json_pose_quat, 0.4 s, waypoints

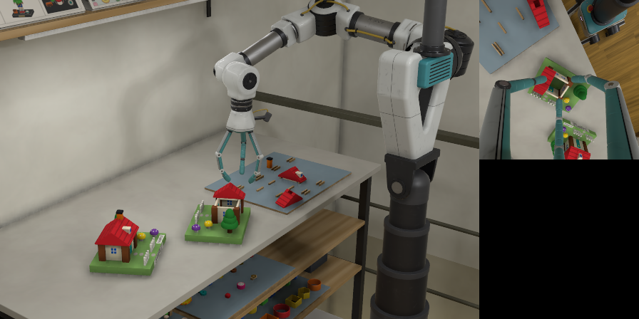R 443 182 153, 2 0 -100, -56 83 -1, 59, tips 0 -37 200, 31 18 199, -31 18 199. Base. Camera -881 1676 1001, 62 -69 -37, -75 -66 0
{"arm": {"position": [0.443, 0.182, 0.153], "rotation": [0.008, -0.294, 0.956, -0.001], "gripper": 0.059, "thumb": [0.000, -0.037, 0.200], "index": [0.031, 0.018, 0.199], "middle": [-0.031, 0.018, 0.199]}, "base": [0.000, 0.000, 0.000]}

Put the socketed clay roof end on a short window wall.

{"arm": {"position": [0.438, 0.156, 0.165], "rotation": [0.007, -0.388, 0.922, 0.005], "gripper": 0.060, "thumb": [0.000, -0.037, 0.199], "index": [0.032, 0.018, 0.200]}}
